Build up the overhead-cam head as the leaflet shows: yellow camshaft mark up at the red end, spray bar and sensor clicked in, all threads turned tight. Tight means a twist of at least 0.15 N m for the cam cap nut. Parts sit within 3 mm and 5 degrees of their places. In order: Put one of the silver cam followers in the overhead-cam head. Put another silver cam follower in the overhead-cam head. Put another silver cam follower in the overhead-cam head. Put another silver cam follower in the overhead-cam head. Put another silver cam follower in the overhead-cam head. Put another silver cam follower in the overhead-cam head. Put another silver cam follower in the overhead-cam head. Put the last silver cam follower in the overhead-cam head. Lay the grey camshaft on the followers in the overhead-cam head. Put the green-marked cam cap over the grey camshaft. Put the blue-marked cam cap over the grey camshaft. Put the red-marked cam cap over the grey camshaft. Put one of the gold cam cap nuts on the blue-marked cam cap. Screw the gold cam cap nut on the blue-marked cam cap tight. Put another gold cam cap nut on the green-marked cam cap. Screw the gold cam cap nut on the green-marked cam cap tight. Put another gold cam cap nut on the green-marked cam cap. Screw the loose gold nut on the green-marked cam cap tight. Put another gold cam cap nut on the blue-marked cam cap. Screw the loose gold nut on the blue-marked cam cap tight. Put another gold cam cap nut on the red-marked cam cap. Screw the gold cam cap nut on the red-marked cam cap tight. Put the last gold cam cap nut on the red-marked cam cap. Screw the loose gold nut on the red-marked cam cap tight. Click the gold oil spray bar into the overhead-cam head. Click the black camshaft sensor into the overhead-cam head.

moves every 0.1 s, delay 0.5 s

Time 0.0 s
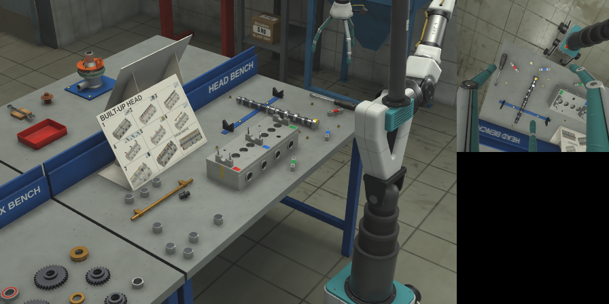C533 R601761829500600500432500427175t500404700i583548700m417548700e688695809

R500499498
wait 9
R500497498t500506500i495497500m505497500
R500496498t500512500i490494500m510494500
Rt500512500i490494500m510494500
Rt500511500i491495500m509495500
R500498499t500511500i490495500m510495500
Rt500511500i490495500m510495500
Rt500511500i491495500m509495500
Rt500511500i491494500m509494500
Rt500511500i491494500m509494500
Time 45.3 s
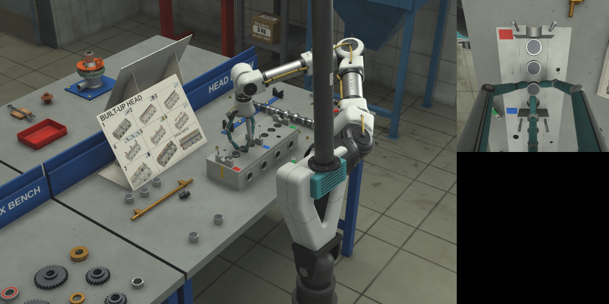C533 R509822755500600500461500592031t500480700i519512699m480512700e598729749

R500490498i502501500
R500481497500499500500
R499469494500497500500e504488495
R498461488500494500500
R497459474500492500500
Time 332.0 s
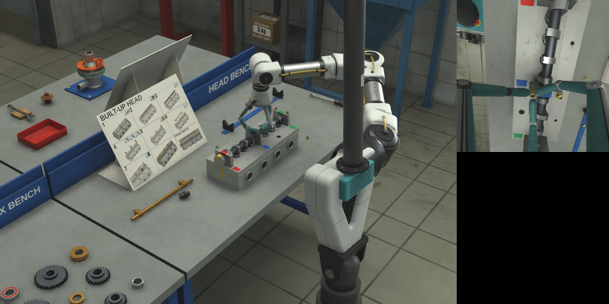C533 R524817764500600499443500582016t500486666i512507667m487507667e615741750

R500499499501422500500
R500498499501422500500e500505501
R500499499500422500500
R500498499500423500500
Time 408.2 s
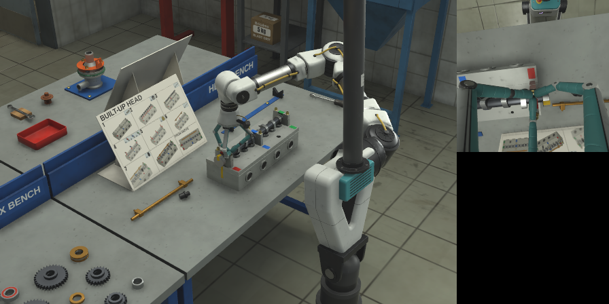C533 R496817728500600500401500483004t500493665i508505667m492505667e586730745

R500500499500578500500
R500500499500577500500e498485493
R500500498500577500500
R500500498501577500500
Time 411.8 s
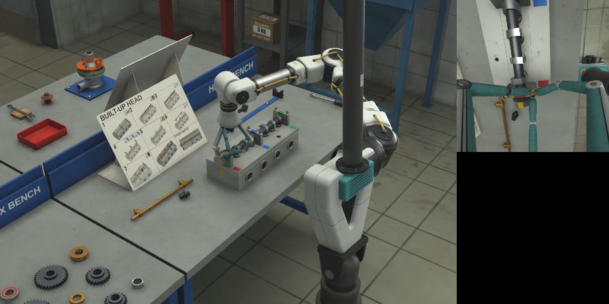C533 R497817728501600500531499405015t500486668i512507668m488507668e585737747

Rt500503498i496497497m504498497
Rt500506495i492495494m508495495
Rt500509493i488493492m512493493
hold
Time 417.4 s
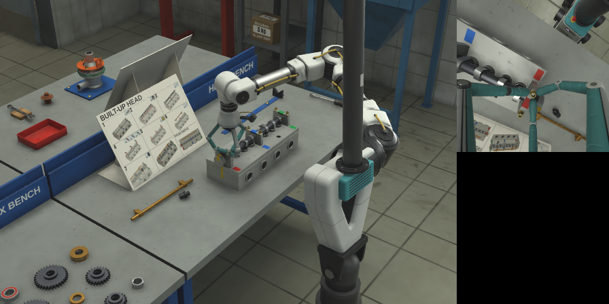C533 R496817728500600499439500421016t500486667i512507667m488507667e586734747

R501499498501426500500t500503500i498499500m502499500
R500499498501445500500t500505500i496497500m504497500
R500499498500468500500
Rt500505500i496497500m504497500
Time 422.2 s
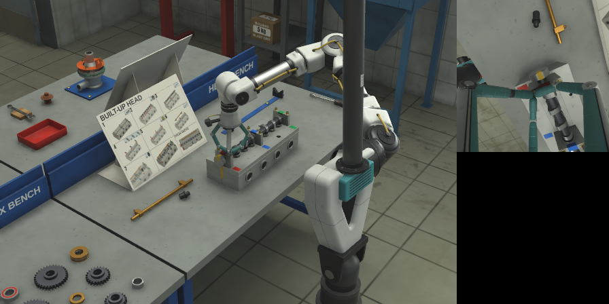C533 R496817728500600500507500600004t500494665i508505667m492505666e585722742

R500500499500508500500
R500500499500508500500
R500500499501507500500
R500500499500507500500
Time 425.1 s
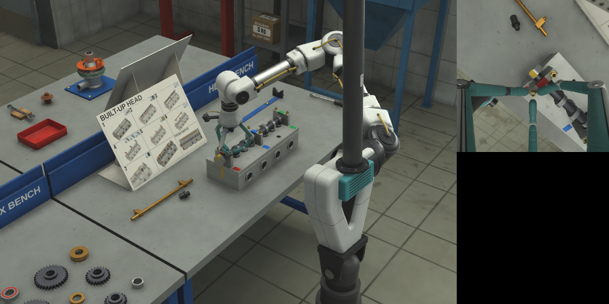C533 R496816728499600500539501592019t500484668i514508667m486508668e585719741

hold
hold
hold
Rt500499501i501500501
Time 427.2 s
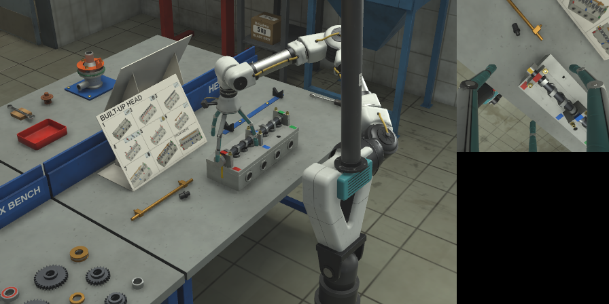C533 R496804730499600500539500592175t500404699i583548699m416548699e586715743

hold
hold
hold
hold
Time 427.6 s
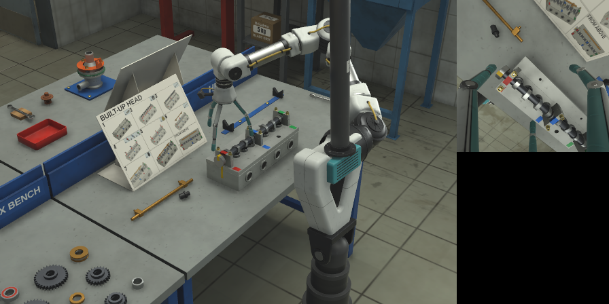C533 R492805750499600500539501592175t500404699i583548699m416548699e582715759

hold
hold
hold
hold
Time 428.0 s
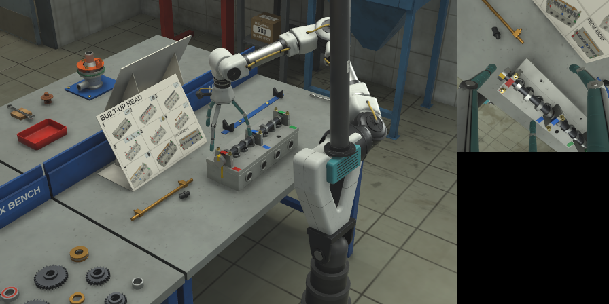C533 R490805747499600501539500592175t500404699i583548699m416548699e580714758

R497494496500494500500t500501500i499499500m501499500
R493490493500486500500t500507500i494496500m506497500
R485490486500473500500t500512500i489494500m510494500
R477493480501462500500t500512500i490494500m510494500
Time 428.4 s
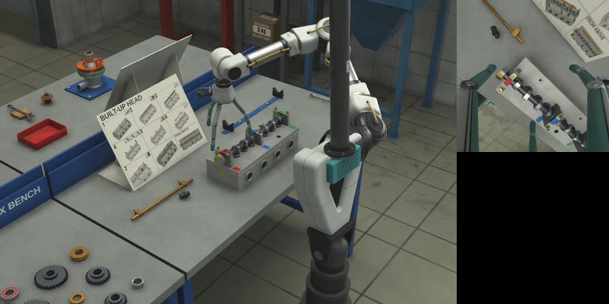C533 R491805749499600500539500592175t500404699i583548699m416548699e581715759

R471498475501452500500t500512500i490494500m510494500e470509496
R467502472501445500500t500512500i490494500m510495500e465512495
R467504472501440500500t500512500i490494500m510495500e464515495
R468505472501438500500t500512500i490494500m510495500e465517495
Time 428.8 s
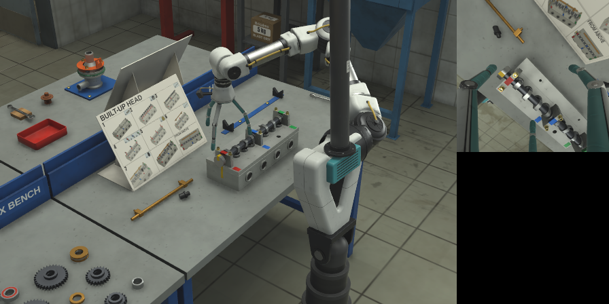C533 R490804748499600500534500594175t500406700i581547699m419547700e581715759

R469507473500438500500t500512500i489494500m510494500e467519495
R470507474500438500500t500512500i489494500m510494500e468521495
R471507475500438500500t500512500i489494500m510494500e469519493
R471507475501438500500t500512500i489494500m510494500
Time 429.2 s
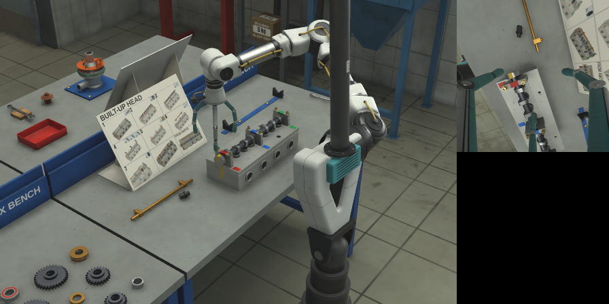C533 R483802742499600500495500600146t500421700i568539700m431540700e572717757

R472508475501438500500t500512500i490494500m510494500
R472508475501437500500t500512500i490494500m510494500
R472508476500437500500t500512500i490494500m510494500e471521489
R473509477500437500500t500512500i490494500m510494500e472519488
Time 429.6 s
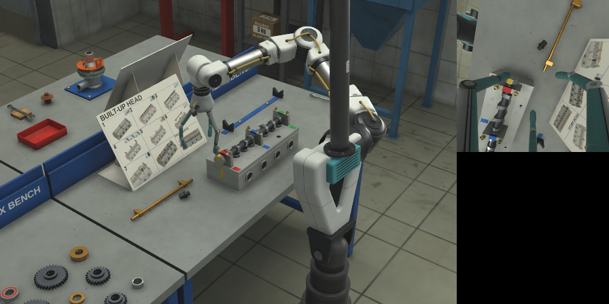C533 R472805733499600500427500568111t500439700i553531699m445532700e561722755

R473510476500438500500t500512500i490494500m510494500e471518485
R473511476500438500500t500512500i490494500m511494500e472518484
R473513477501438500500t500506500i490494500m511494500
R474515477501437500500t500505500i496498500m509495500
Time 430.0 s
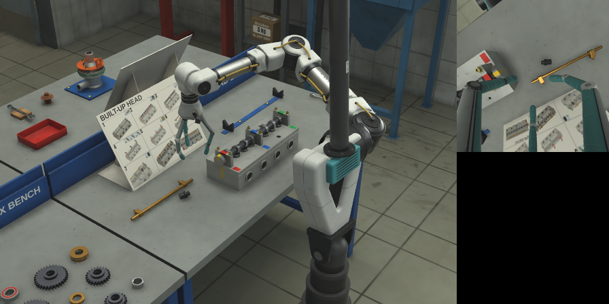C533 R463808725500600500400500505080t500455700i540523699m458524700e551728752

R475518477500437501500i496498500m505497500
R475521478500437500500t500505499i496498499m504498499e476523482
R476525480500437500500t500510497i487493496m511494496e477522481
R477528480501438501500t500499500i499500500m500499500
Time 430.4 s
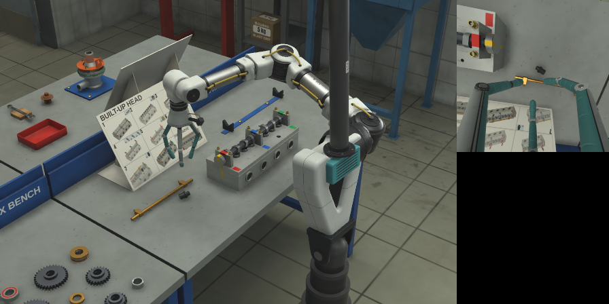C533 R455811718500600500415500447054t500469700i529517700m469518700e541734747

R481532482500441501500t500497501i503502501m497501501
R485533485500445501500
R489532490500452500500e488524489
R493529493501459500500e492519492
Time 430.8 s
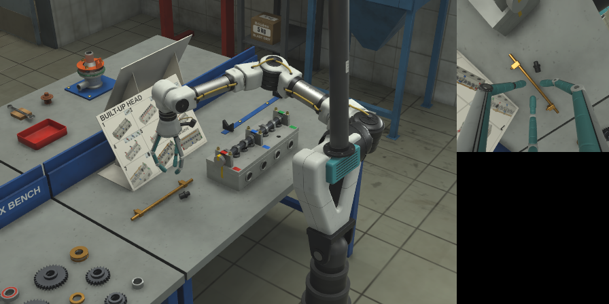C533 R446817710500600499478499402035t500477699i521512699m479512700e532741741

R496525496501470500500e496515495
R499520497500480501500
R500512499500489501500
hold
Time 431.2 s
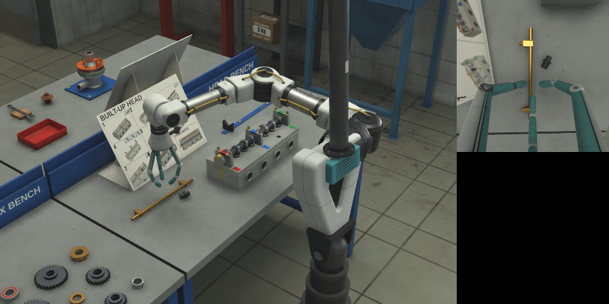C533 R439825705500600500536499407032t500477699i519511699m481511699e526749735

hold
hold
hold
R500499498
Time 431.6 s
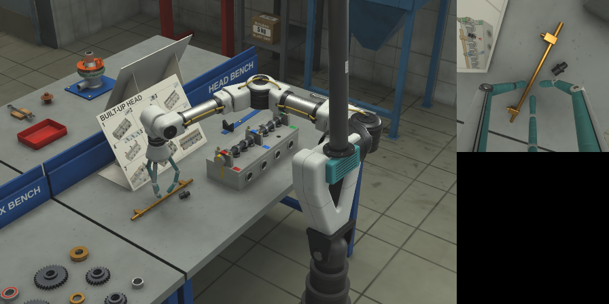C533 R437835704501600500573500431033t500477699i520512699m480511699e524754733

R500500498
R500504499
R500509499
R500513500
R500514499
R501513499500499500500
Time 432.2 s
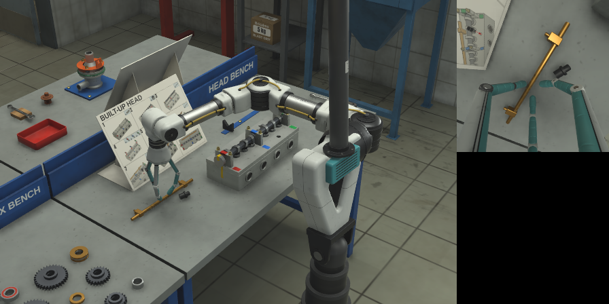C533 R437837703500600500577500436033t500477699i520512699m480511699e524755734

R501511499
hold
hold
hold
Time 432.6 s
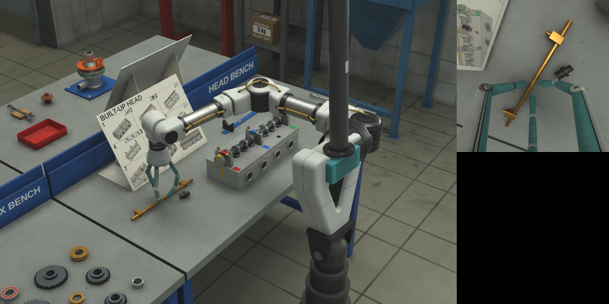C533 R437840704500600500577500436033t500477699i520512699m480511699e524757734

Rt500503500i499499500m502499500
Rt500508500i494496500m507496500
Rt500512500i491494500m510495500
Rt500510500i491494500m510495500
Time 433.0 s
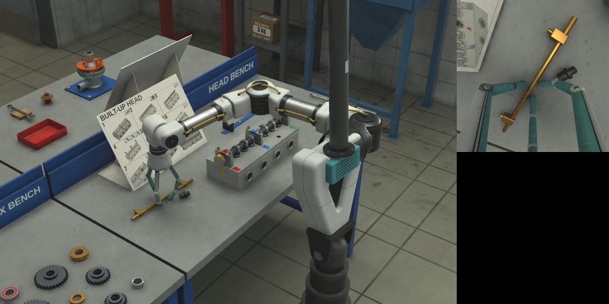C533 R437844704500600500578500437033t500477699i520512699m480511699e524759734

Rt500499500i496498500m504498500
Ri496497500m498500500
R500500498t500507498i496497498m504496498
Rt500513497i489493496m511493496
Rt500518495i484490493m518489493
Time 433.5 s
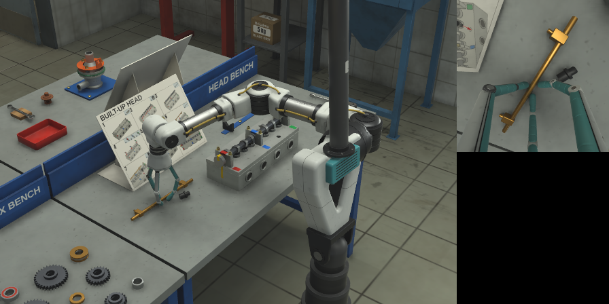C533 R437844704500600500578500437020t500484700i515508699m486508699e524759734

Ri485489493
Rt500516494i489489494m511488494
Ri491489495m509488495
Ri491488495
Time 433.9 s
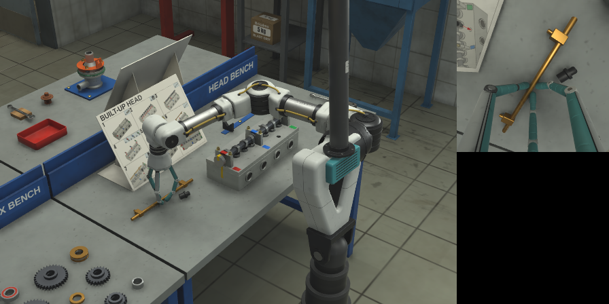C533 R437844704500600500578500437014t500486700i510507699m489507699e524759734

hold
hold
Ri492487495m508487495
hold
R500500499
hold
Ri493487495m507487495
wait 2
R502492501i494487495m506487495
R505483504
R512475514e510485513
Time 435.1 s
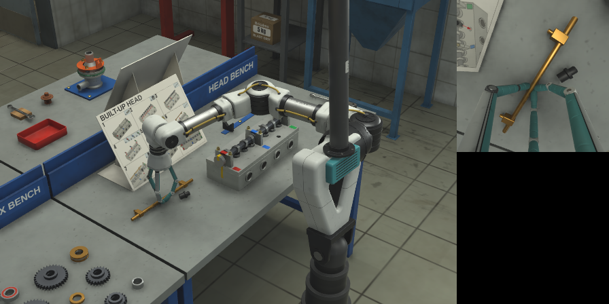C533 R437844704500600500578500437007t500487699i506506698m494506698e524760734

R520470525i489492495m512491495e519481522
R528469539e529482531
R535469550e536482536
R541469558
R546469561500499499500t500515495i490489495m511489494
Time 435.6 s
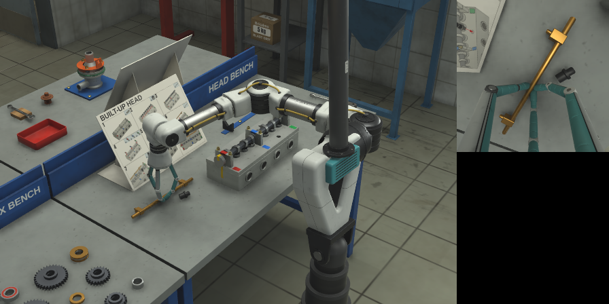C533 R438842705500600500578500437007t500486699i506505698m495505698e524759734

R550470562
R553471561e555486534
R555471559e558486531
R558471557e561487528
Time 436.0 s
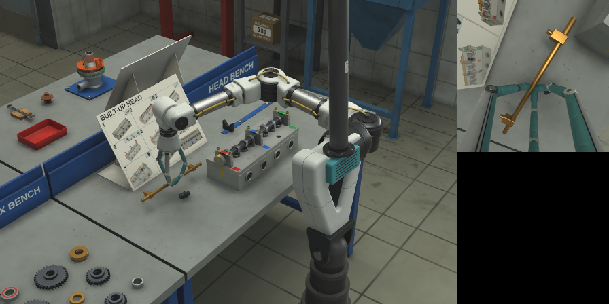C533 R446832718500600500578500437007t500487699i505506698m495506698e533753744

R560471554e563491525
R562472551500499499500e564491521
R565472548e565491517
R567472545
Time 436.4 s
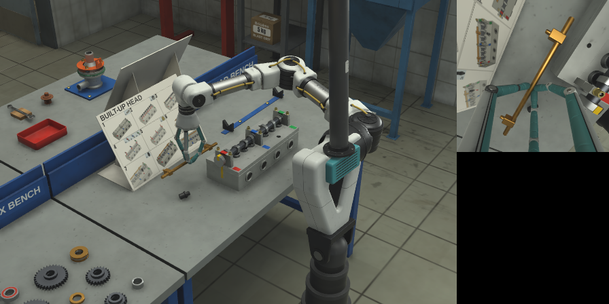C533 R462823739500600500578500438007t500487699i505506698m495506698e550748757

R569472542
R570473540500499499500m510488495
R569475536
R566478532e560500501
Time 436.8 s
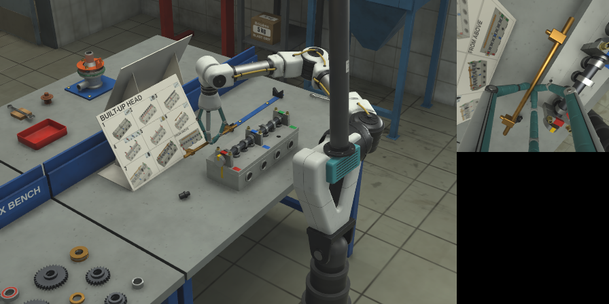C533 R481814757500600500578500438007t500487699i505506698m495506698e570744766

R561483526e554501498
R555490522e549505496
R546498518e541507495
R537505515
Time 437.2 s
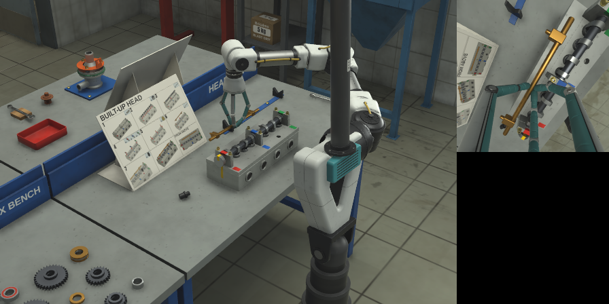C533 R503806772500600500579500439007t500486699i505506698m495506698e592742770

R524512511
R513515506
R505512502
hold
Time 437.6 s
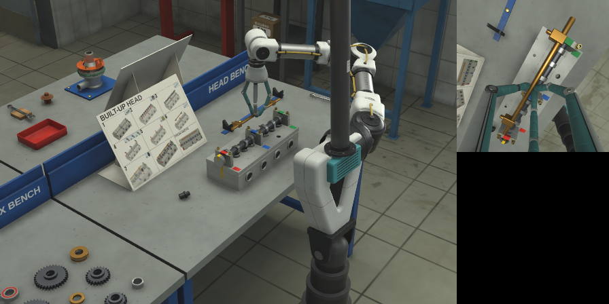C533 R523801781500600500579500439007t500486699i505506698m495506698e611743770

R501501499501499500500
hold
Rt500516495i490489494m510487494
hold
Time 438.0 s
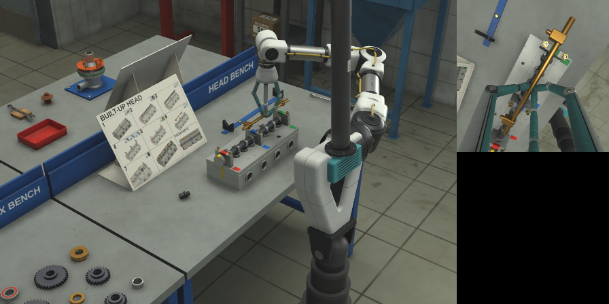C533 R531805785501600499579499439007t500486699i505506698m495506698e620745770

R499500497501501500500
R498504496503501498500
R497508496i489491495m511491494
R498510497503501498500
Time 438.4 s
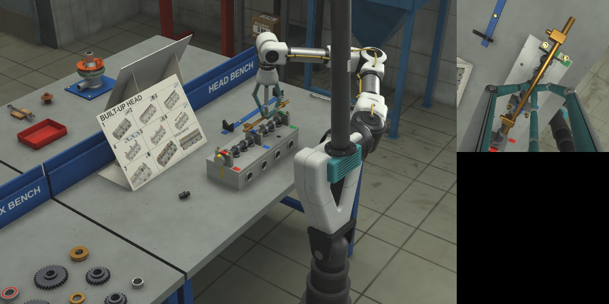C533 R531807785501600500580499440007t500486699i505506698m495506698e620746770

R499508498
hold
R500501498500500500500
hold
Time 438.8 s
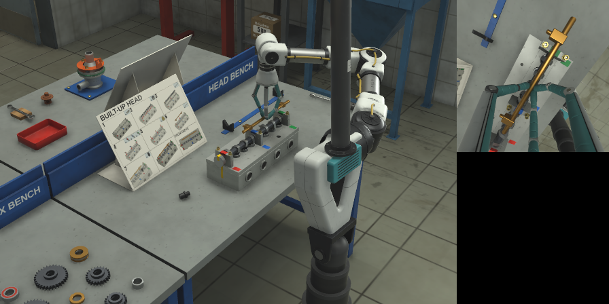C533 R531807785501600501579500439007t500486700i505505697m495505698e620746770

hold
hold
Rt500512496i492493496m508492496
Rt500504499i497498499m503497499
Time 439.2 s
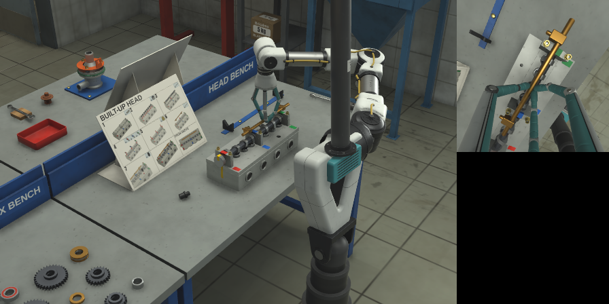C533 R530810785503600503579500438007t500487700i505506697m495506698e619747770

Rt500499500i501500500m499500500
Rt500499500i501500500m499501500
Rt500499500i502501500m498501500
Rt500498500i502501500m498501500
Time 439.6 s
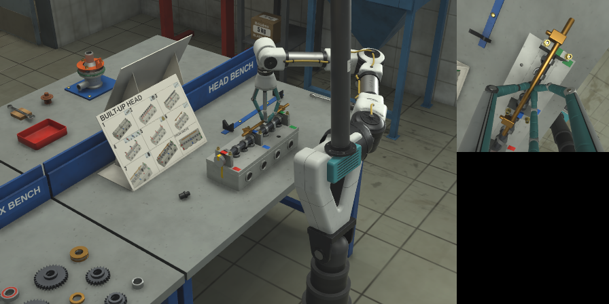C533 R530811785503600503579500439007t500487700i505506697m495506698e619747770

Rt500495499i506503500m494503500
R500499499t500495499i508502501m492502501
Rt500498499i507502501m492502501
Ri505501501
